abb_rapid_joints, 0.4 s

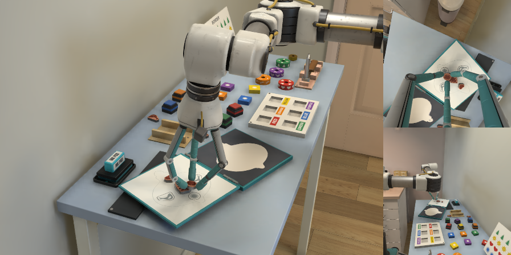R joints 95 4 -82 106 84 -100 107, 502 162 54, 10 -2 -99, 99 -11 10, 20, tips 0 -16 199, 14 9 199, -14 8 199. Torso joints 253. Base. Camera 169 902 648, 36 -79 -50, -91 -41 0
MoveAbsJ [95.1,4.0,-82.4,105.8,84.2,-99.9,107.0], vmax, fine, tool0;
g_MoveTo 19.5;
Set_thumb [0.0,-16.1,199.3];
Set_index [14.1,8.6,198.8];
Set_middle [-13.6,8.1,199.1];
Set_torso [253.0];
Set_base [0.0,0.0,0.0];

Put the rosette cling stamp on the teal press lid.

MoveAbsJ [93.9,3.7,-83.0,106.4,83.6,-99.3,108.3], vmax, fine, tool0;
g_MoveTo 4.0;
Set_thumb [0.0,-14.5,198.6];
Set_index [11.1,7.6,197.8];
Set_middle [-9.9,6.7,197.8];
Set_base [0.1,-0.1,0.0];
